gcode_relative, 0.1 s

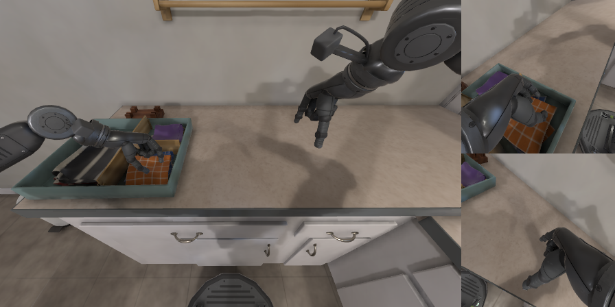R 403 -185 217, -9 8 -99, 99 8 -9, 69, tips 15 -11 123, 15 103 124, 6 44 74, -10 40 66, -21 39 60. L 408 240 83, -21 -31 -93, -83 56 0, 21, tips 15 -22 124, 15 -72 125, 6 -43 74, -10 -40 66, -21 -39 59. Base. Head 0 42. Camera 90 1 435, 72 0 -69, 0 -100 0

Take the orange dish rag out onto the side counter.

T2 G91 G1 X-0.2 Y-0.1 Z-11.4 A0.0 B0.0 C0.0 S14.2
T2 M100 (thumb) 1.0 -6.6 -1.0
T2 M100 (index) 1.0 6.4 -1.0
T2 M100 (middle) 0.0 0.0 -1.1
T2 M100 (ring) 0.0 0.1 -1.0
T2 M100 (little) -0.4 -0.7 -1.0
